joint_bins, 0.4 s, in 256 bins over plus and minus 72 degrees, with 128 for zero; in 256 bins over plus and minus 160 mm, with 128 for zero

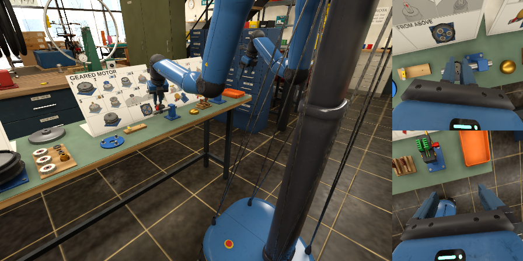R joints 21 -9 131 0 -100 160, 407 -343 192, 35 -14 -93, -5 -99 13, 94. L joints -1 9 93 8 -79 162, 583 176 111, 40 -14 -91, -33 -94 0, 17. Torso joints 816. Base. Camera -257 697 439, 64 -61 -46, -69 -72 -1

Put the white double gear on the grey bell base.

128 128 128 128 128 128 255 128 128 127 128 129 128 87 128 128 128 128
